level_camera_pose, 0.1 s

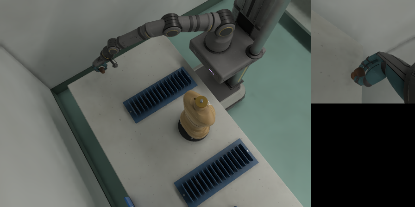R -387 1235 693, -4 100 -1, -99 -4 -14, 24, tips 13 19 104, 19 56 105, 4 56 105. Base. Camera 1302, -6 93 36, 100 6 0
R403809423496600499401496486024t500500500i500500500m500500500 B500500500

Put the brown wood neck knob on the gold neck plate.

R403808423497600500401497486009t502517496i499489497m500494498
